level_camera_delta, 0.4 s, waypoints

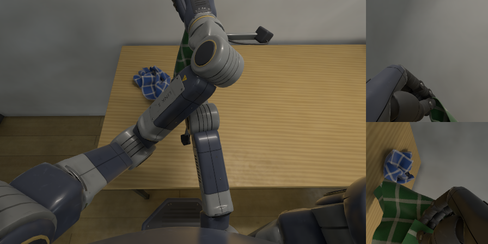R 24 476 410, 41 53 74, -87 0 49, 5, tips 15 34 124, 21 56 126, 4 52 125, -12 53 122, -28 59 110. L 29 246 466, -12 61 79, 16 79 -59, 0, tips 19 -49 123, 22 -58 128, 5 -41 121, -12 -47 121, -27 -48 109. Base. Head 0 60. Camera 1479, 0 87 50, 100 0 0

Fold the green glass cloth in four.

R498500498500500500495t500508500i500490499m500495500r500494499l501490500 L500500500t501468480i496529486m500503498r500500500l500499500 E500500
